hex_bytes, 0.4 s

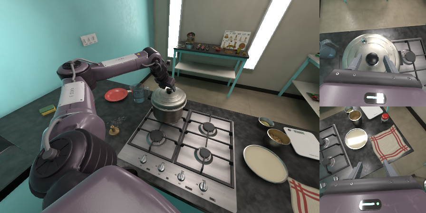R 483 402 -12, 41 82 41, 70 0 -71, 62. L 60 425 649, 32 82 47, 82 0 -57, 65. Base. Head 46 42. Camera 1565, 0 67 74, 100 0 0

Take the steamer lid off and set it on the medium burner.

8008008008008008006F97BA80789E80D80D809691800800800800800
